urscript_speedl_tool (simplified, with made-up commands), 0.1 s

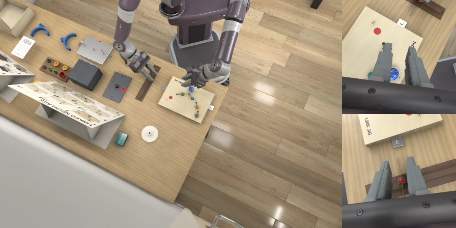R -159 1257 601, 57 72 -40, -57 -1 -82, 27. L -1 1206 543, -64 76 7, 12 0 99, 25. Base. Camera 2109, -5 95 30, 100 5 0

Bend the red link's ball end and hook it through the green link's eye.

right: speedl(in_tool([-0.015, -0.001, -0.012, -0.01, -0.04, 0.03]), a=5)
right: rq_move(183)
left: speedl(in_tool([0.000, 0.000, 0.000, 0.00, 0.00, 0.00]), a=5)
left: rq_move(188)
set_base([0.000, 0.000, 0.00])
